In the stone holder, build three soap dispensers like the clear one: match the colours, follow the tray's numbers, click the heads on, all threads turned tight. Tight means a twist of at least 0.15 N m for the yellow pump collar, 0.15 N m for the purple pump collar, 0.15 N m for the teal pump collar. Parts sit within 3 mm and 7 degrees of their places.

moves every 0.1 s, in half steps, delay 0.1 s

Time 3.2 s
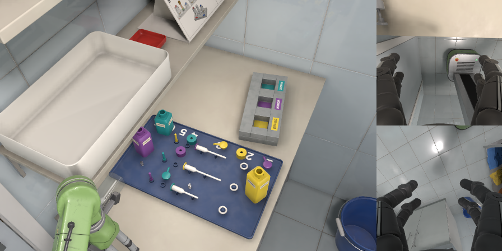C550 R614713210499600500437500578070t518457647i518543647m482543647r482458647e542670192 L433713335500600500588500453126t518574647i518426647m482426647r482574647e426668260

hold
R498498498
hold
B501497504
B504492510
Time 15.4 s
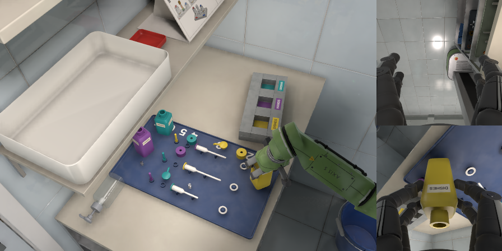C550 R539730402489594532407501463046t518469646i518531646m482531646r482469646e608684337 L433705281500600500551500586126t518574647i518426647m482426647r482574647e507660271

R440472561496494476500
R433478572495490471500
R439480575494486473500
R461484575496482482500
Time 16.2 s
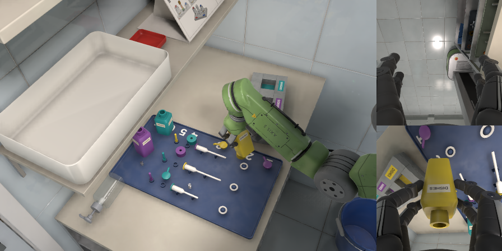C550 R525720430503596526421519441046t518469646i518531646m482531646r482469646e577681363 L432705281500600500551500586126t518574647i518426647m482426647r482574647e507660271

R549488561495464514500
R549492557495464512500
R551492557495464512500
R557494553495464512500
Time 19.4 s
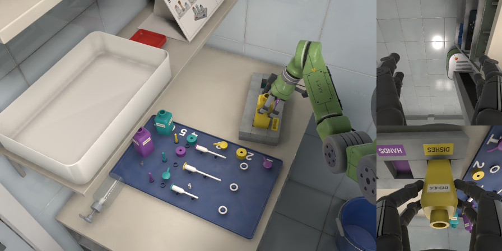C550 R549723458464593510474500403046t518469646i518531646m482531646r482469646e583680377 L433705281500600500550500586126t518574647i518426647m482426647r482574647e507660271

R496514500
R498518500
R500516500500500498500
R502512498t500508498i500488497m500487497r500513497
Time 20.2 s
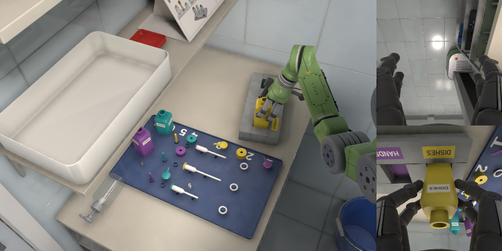C550 R548728458467594509474500403050t518467646i518533646m482533646r482467646e582681378 L433705281500600500551500586126t518574647i518426647m482426647r482574647e507660271

Rt500498500i500502500m500502500r500498500
Rt500495500i500506500m500505500r500495500
Rt500492500i500508500m500508500r500492500
Rt500494500i500506500m500506500r500494500
Rt500497500
hold
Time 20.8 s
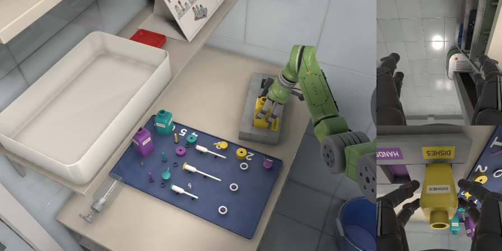C550 R548728458467594509474500403064t518459646i518540646m482540646r482460646e582681378 L433705281500600500551500586126t518574647i518426647m482426647r482574647e507660271

hold
R506488499
R510472497
R519446494
R527426492
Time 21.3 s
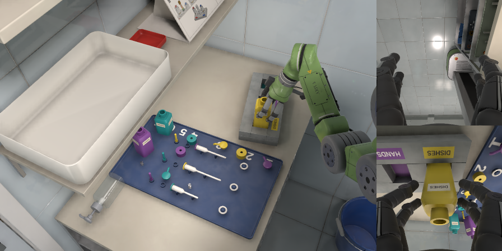C550 R549726458467594509474500404066t518459646i518540646m482541646r482459646e583680378 L433705281500600500551500586126t518574647i518426647m482426647r482574647e507660271

R537418495
R544418500
R557420513
R570424526
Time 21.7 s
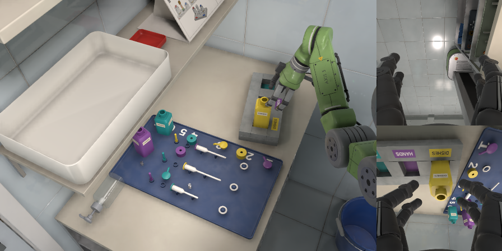C550 R556709458467594510474501404066t518459646i518541646m482541646r482459646e584675379 L433705281500600500551500586126t518574647i518426647m482426647r482574647e507660271

R577428533
R579432535
R575438533
R568444530
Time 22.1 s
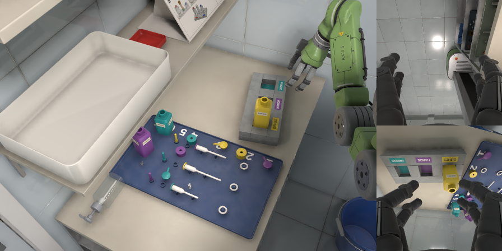C550 R572694464467594509474500403066t518459646i518541646m482541646r482459646e589665388 L433705281500600500551500586126t518574647i518426647m482426647r482574647e507660271

R550460521
R531474511
R514488503
hold
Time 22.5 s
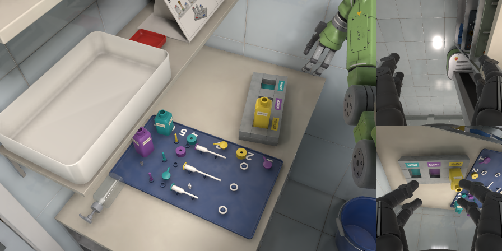C550 R583685470467594509474500403066t518459646i518541646m482541646r482459646e593656394 L433705281500600500550500586126t518574647i518426647m482426647r482574647e507660271

R500498498
hold
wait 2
R502498496
R501498494
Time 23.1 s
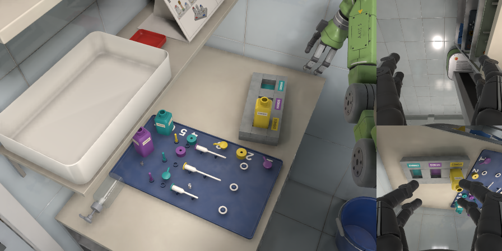C550 R583685470467594509474500403066t518459646i518541646m482541646r482459646e593656394 L433705281500600500551500586126t518574647i518426647m482426647r482574647e507660271

hold
hold
hold
R502500498 L502502498
R502506498e500504500 L502508498e500508500
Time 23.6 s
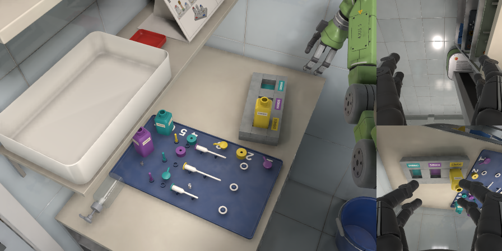C550 R583685469467594509474500403066t518459646i518541646m482541646r482459646e593656394 L433705281500600500550500586126t518574647i518426647m482426647r482574647e507660271

R500516498e500514500 L500518498e498518500
R500528498e500528500 L500528496e498528500
R500536498e500536500 L500536496e500536500
R500542498e500542500 L500544498e500542500
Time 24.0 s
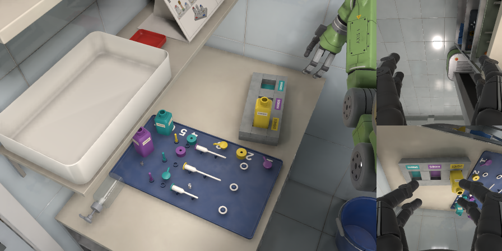C550 R583690470467594509474500403066t518459646i518541646m482541646r482459646e593659394 L433710281500600500551500586126t518574647i518426647m482426647r482574647e507663271

R500548496e500548500 L500548498e500546500
R502546496e500548500 L502546498e500546500
R502542498e500544500 L502544496e500546500
R502540498e500542502 L502542498e500544500
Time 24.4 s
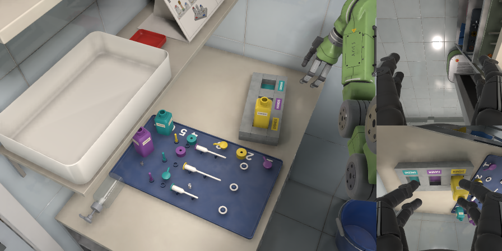C550 R583700470467594509474500403066t518459646i518541646m482541646r482459646e593669393 L433720281500600500551500586126t518574647i518426647m482426647r482574647e507673271

R500540498e500542502 L502542498e500542500
R500540498e500542500 L500542498e498542500
R500542498e500544500 L500544496e498544500
R502544496e500546500 L500544498e500544500
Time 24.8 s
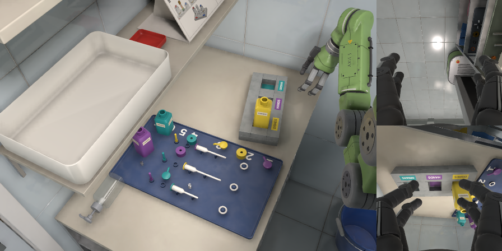C550 R583709470467594509474500403066t518459646i518541646m482541646r482459646e593678393 L433729281500600500551500586126t518574647i518426647m482426647r482574647e507682271

R502540496e500542500 L502540498e500542500
R502540498e500542500 L502540498e500542500
R500538498e500540502 L500540498e498542500
R500540498e500542502 L500542498e498542500
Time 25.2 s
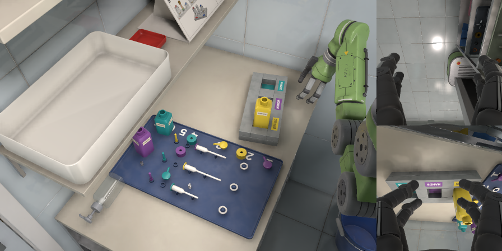C550 R583720470467594509474500403066t518459646i518541646m482541646r482459646e593690393 L433740281500600500550500586126t518574647i518426647m482426647r482574647e507694271

R500542498e500542500 L500542498e500542500
R500538498e500540500 L502540498e500540500
R502536498e500540500 L502538498e500540500
R502538498e500540502 L500538498e498540500
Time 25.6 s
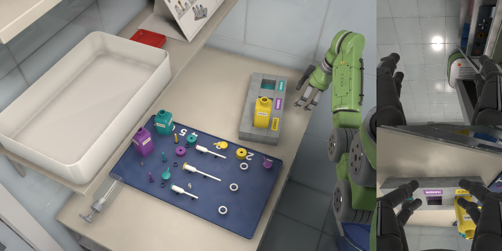C550 R583727470467594509474500403066t518459646i518541646m482541646r482459646e593696393 L433747281500600500550500586126t518574647i518426647m482426647r482574647e507700271

R500538496e500540500 L500538498e498540500
R500538498e500540500 L500538498e500540500
R500540498e500542500 L502540498e500540500
R500538498e500540500 L502540496e500540500
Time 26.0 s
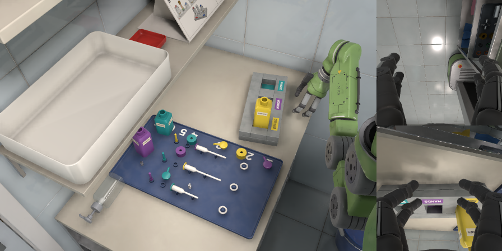C550 R583737470467594509474500403066t518459646i518541646m482541646r482459646e593707393 L433757281500600500550500586126t518574647i518426647m482426647r482574647e507711271

R502536498e500538500 L500538498e500538500
R502534498e500536502 L500534498e498536500
R500528498e500532502 L500528498e498534500
R500518498e502524502 L500520498e498528502
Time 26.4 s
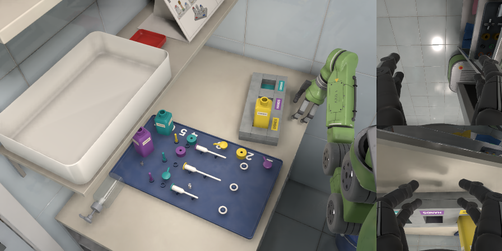C550 R583744470467594509474500403066t518459646i518541646m482541646r482459646e593713393 L433764281500600500551500586126t518574647i518426647m482426647r482574647e507717271

Re502512502 Le498514502
L502502498
hold
hold
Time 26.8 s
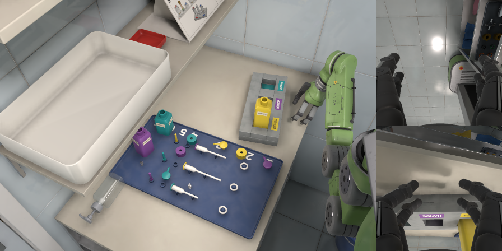C550 R583746470467594509474500403066t518459646i518541646m482541646r482459646e593716394 L433766281500600500550500586126t518574647i518426647m482426647r482574647e507721271

hold
R492494503t500498500i500502500m500502500r500498500
R479484510500500502500
R458468522
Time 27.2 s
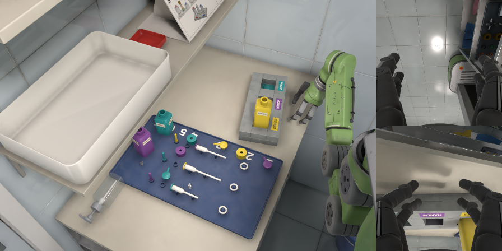C550 R582745470467594509474500403067t518458646i518541646m482541646r482459646e593716394 L433766281500600500550500586126t518574647i518426647m482426647r482574647e507721271

R437458534498500504500
R420454541497502506500
R410458544497502506500
R404460541498502504500
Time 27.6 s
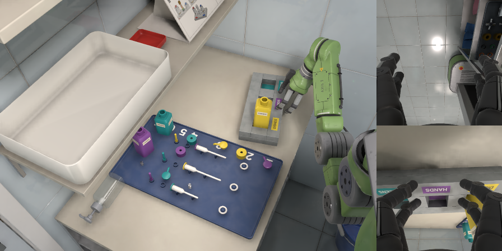C550 R564736479464593507473497404069t518457646i518542646m482542646r482458646e587710405 L433766281500600500551500586126t518574647i518426647m482426647r482574647e507721271

R400462537500502504500
R399466529500502504500
R398472521501502506500
R397480503503504506500
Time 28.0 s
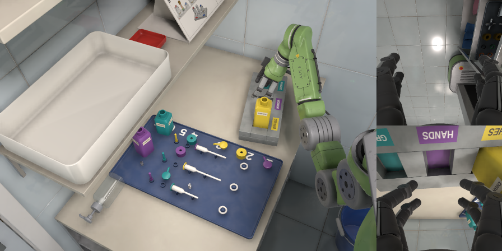C550 R542729486462592506472494404069t518457646i518542646m482542646r482458646e577705415 L433766281500600500551500586126t518574647i518426647m482426647r482574647e507721271

R399488485
R398496469506502505500
R397502458505502507500
R396506452505502507500
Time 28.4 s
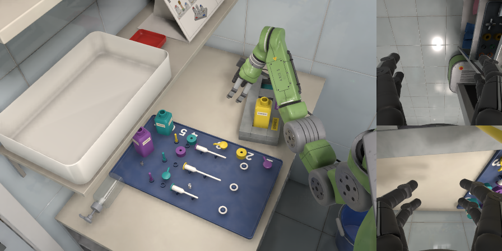C550 R523728483460591509471496404069t518457646i518542646m482542646r482458646e569708414 L433766281500600500551500586126t518574647i518426647m482426647r482574647e507721271

R396508450505502507500
R398508450505502507500
R400510451504502504500
R400510451504502504500
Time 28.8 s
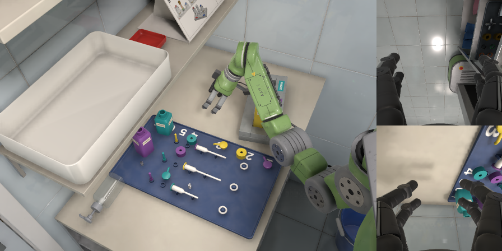C550 R501730473457589513469498405069t518457646i518542646m482542646r482458646e560714408 L433766281500600500551500586126t518574647i518426647m482426647r482574647e507721271

R402508451503502506500
R408510451503502506500
R418508456504502504500
R441506466
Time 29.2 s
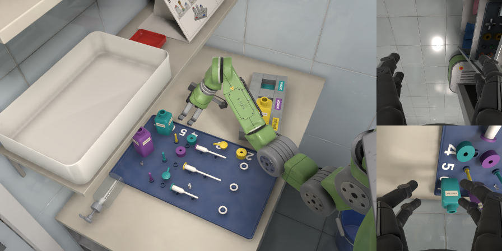C550 R478733461454587516467500405069t518457646i518542646m482542646r482458646e548718400 L433766281500600500551500586126t518574647i518426647m482426647r482574647e507721271

R464502479502500504500
R485500491
hold
hold
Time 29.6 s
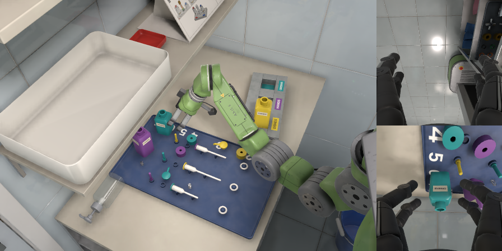C550 R472733459453587516467500406069t518457646i518542646m482542646r482458646e546719399 L433766281500600500551500586126t518574647i518426647m482426647r482574647e507721271

hold
hold
hold
R502500500
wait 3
R496504498500502500500
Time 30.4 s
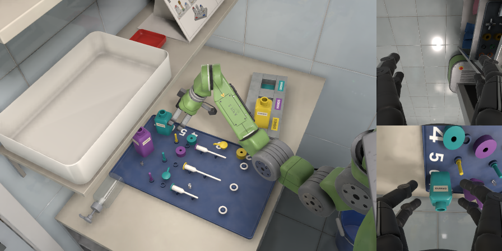C550 R472733459453587516467500405069t518457646i518542646m482542646r482458646e546719399 L433766281500600500551500586126t518574647i518426647m482426647r482574647e507721271

R486510497500504500500
R472522503500504500500
R459530512
R452534518
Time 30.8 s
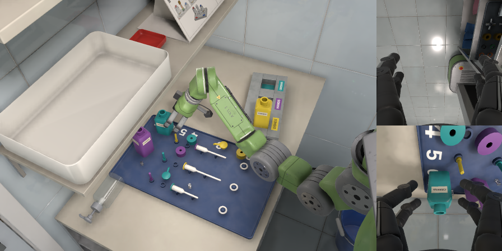C550 R467738460453587517465500406069t518457646i518542646m482542646r482458646e543718399 L433766281500600500550500586126t518574647i518426647m482426647r482574647e507721271

R454532518
R465524511
R479514506
hold
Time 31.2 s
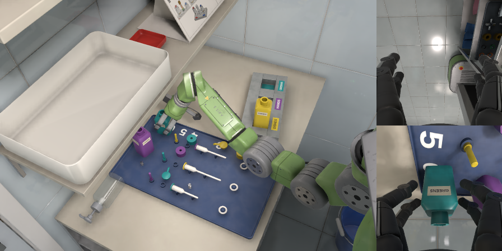C550 R459743463453587517465500406069t518457646i518542646m482542646r482458646e539716401 L433766281500600500551500586126t518574647i518426647m482426647r482574647e507721271

R500498500
hold
Rt500503500i500497500m500497500r500503500
Rt500509500i500491500m500491500r500509500
Rt500505501i500497501m500496501r500504501
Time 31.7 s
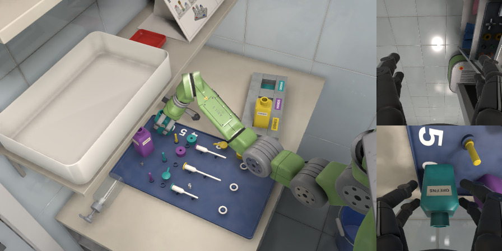C550 R458744463453587517465500406066t518458646i518541646m482541646r482459646e539716401 L433766281500600500550500586126t518574647i518426647m482426647r482574647e507721271

Rt500505500i500492500m500492500r500508500
Rt500501500i500498500m500498500r500502500
Rt500505500i500495500m500495500r500505500
Rt500505500i500496500m500496500r500504500
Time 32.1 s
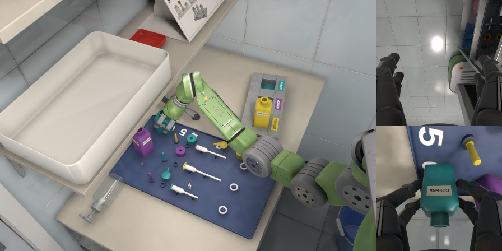C550 R458744463453587517465500406054t518464646i518534646m482534647r482466646e539716401 L433766281500600500551500586126t518574647i518426647m482426647r482574647e507721271

Rt500502500i500499500m500499500r500501500
Rt500506499i500490498m500489498r500510498
Rt500512497i500480495m500480495r500520495
Rt500517495i500474492m500474492r500526492
Ri500476493
Rm500476493r500525493
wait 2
R502488498
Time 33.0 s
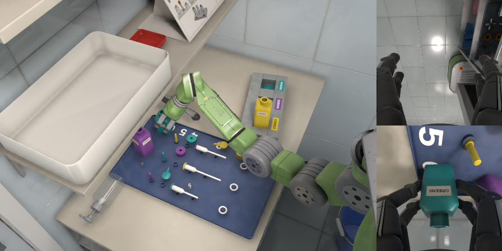C550 R458744463453587517465500406047t518468646i518531646m482531646r482468646e539716401 L433766281500600500551500586126t518574647i518426647m482426647r482574647e507721271

R504478500
R518474504502500504500
R535476507501500506500
R561476516502500504500
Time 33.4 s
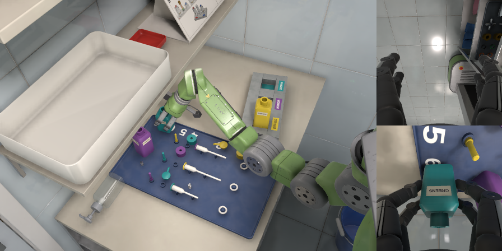C550 R460740464452586518465500406047t518468646i518531646m482531646r482468646e540715401 L433766281500600500551500586126t518574647i518426647m482426647r482574647e507721271

R580472525502498502500
R591476532
R597480537500496500500
R599486539498496498500
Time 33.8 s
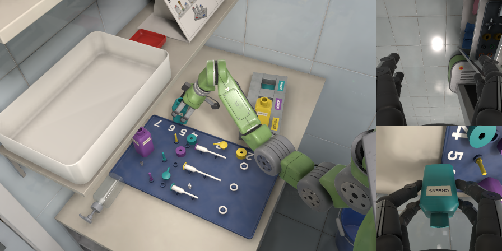C550 R477735470450585518466500406047t518468646i518531646m482531646r482468646e548718403 L433766281500600500551500586126t518574647i518426647m482426647r482574647e507721271

R599488539
R599488537498498498500
R597486535
R597488537500498498500
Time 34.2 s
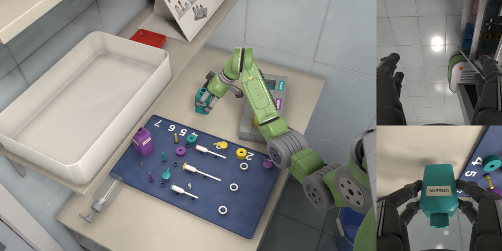C550 R498732478450585517468500405047t518468646i518531646m482531646r482468646e558718408 L433766281500600500550500586126t518574647i518426647m482426647r482574647e507721271

R599488537500498496500
R599488537
R599488537500498498500
R597488537
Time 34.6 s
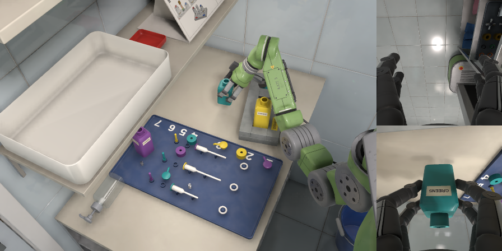C550 R519730487451586516469500405047t518468646i518531646m482531646r482468646e568716412 L433766281500600500550500586126t518574647i518426647m482426647r482574647e507721271

R597488535498498498500
R599492535498498498500
R599494535500498498500
R599494535500498500500
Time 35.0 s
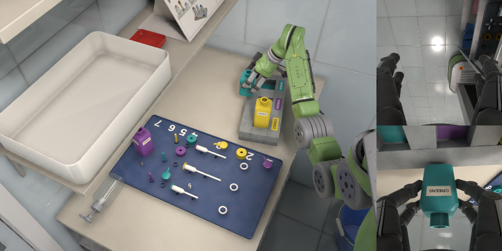C550 R540729495452586514471499404047t518468646i518531646m482531646r482468646e578711418 L433766281500600500550500586126t518574647i518426647m482426647r482574647e507721271

R597494535500498500500
R589496532502498498500
R578496527502498498500 L500500498
R557496517
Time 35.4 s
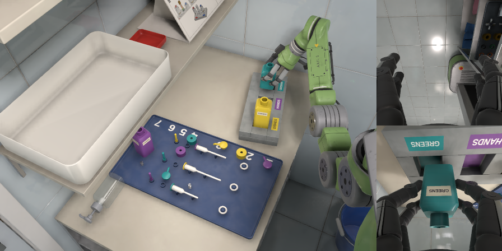C550 R560728503452586513473500404047t518468646i518531646m482531646r482468646e588705423 L433766281500600500550500586126t518574647i518426647m482426647r482574647e507721271

R535496509
R516496503
R504496498
hold
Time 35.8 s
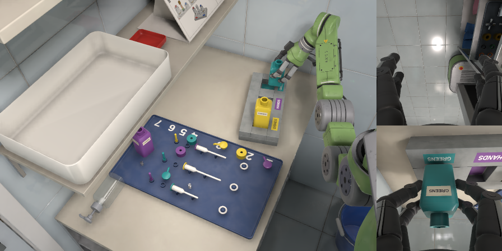C550 R567728505452586513473500404047t518468646i518531646m482531646r482468646e592701425 L433766281500600500550500586126t518574647i518426647m482426647r482574647e507721271

hold
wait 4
R498496496
hold
R500498496
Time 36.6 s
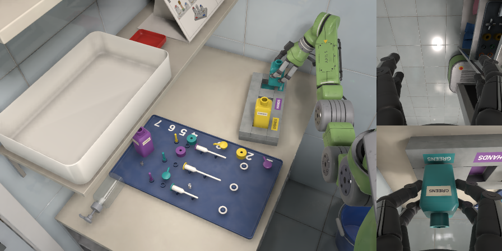C550 R567728505452587513473500404047t518468646i518531646m482531646r482468646e592702425 L433766281500600500551500586126t518574647i518426647m482426647r482574647e507721271

hold
R496498498
R488500501
R480504504
R471508505
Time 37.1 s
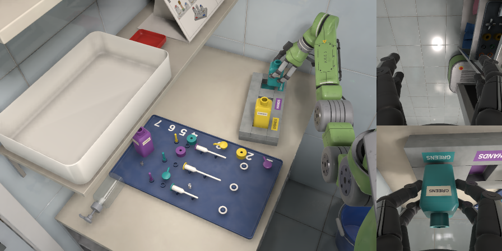C550 R565728505452587513473500404047t518468646i518531646m482531646r482468646e591702425 L433766281500600500551500586126t518574647i518426647m482426647r482574647e507721271

R476510504
R488514499
R498514498
R500510498
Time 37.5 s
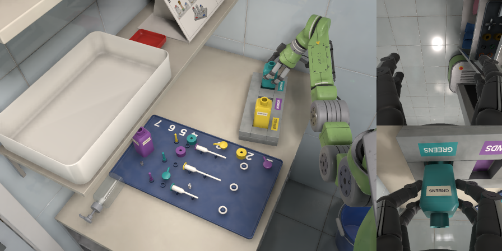C550 R561731507452587513473500404047t518468646i518531646m482531646r482468646e589703426 L433766281500600500551500586126t518574647i518426647m482426647r482574647e507721271

R500506498
R500506496
R500504496
hold
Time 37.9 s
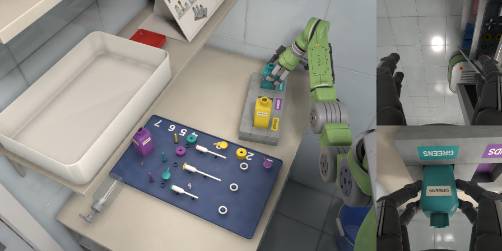C550 R561733507452587513473500404047t518468646i518531646m482531646r482468646e589704425 L433766281500600500551500586126t518574647i518426647m482426647r482574647e507721271

hold
hold
R502508496
R500518496
R500522498
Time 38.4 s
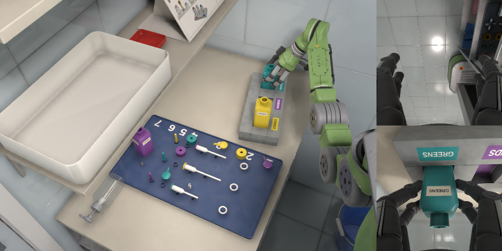C550 R561735507452587513473500404047t518468646i518531646m482531646r482468646e589706425 L433766281500600500551500586126t518574647i518426647m482426647r482574647e507721271

R500518498t500512497i500482495m500481495r500519495
Rt500504499i500494499m500494499r500507499
Rt500499500i500501500m500501500r500499500
Rt500499500i500501500m500501500r500499500
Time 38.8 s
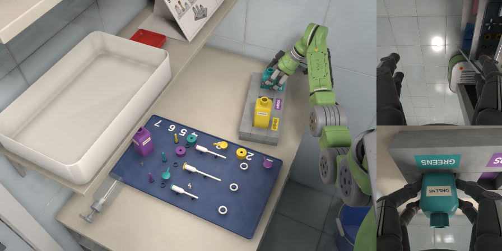C550 R561738507452587514473500404049t518467646i518532646m482532646r482468646e589707424 L433766281500600500551500586126t518574647i518426647m482426647r482574647e507721271

R500500498t500499500i500502500m500502500r500499500
Rt500498500i500502500m500502500r500498500
Rt500494500i500506500m500506500r500495500
Rt500493500i500507500m500507500r500493500
Rt500495500
